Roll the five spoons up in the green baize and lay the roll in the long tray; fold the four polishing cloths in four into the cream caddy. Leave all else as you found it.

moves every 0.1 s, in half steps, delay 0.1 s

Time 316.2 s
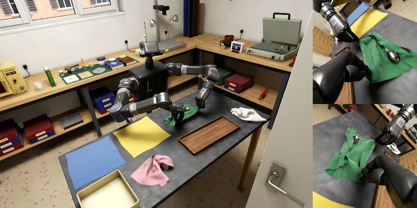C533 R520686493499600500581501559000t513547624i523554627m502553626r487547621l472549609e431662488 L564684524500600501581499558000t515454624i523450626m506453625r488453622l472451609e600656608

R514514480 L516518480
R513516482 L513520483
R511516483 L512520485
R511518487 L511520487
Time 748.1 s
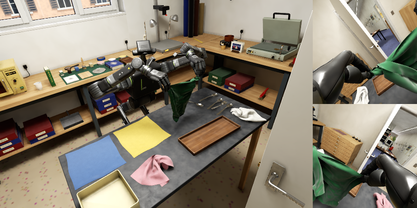C533 R509626492545588488565458437000t513544625i522550625m505550625r488548622l472549609e401630506 L560627529518587454469549581000t517460625i523448626m506453625r487453622l473451609e584629632

hold
hold
hold
L497498501
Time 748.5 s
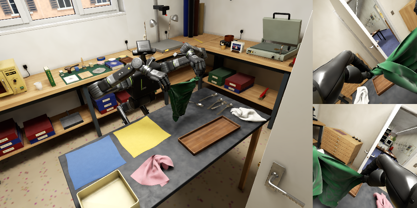C533 R509626492545588488565458437000t513544625i522550625m505550625r488548622l472549609e401630506 L560627529518587454469549581000t517460625i523448626m506453625r487453622l473451609e584629632

hold
hold
hold
hold
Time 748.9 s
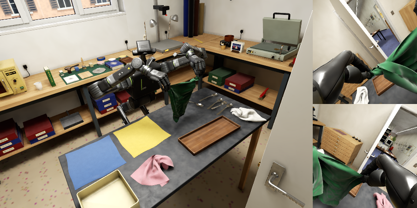C533 R509626492545588488565458437000t513544625i522550625m505550625r488548622l472549609e401630506 L560627529518587454469549581000t517460625i523448626m506453625r487453622l473451609e584629632

hold
hold
hold
hold
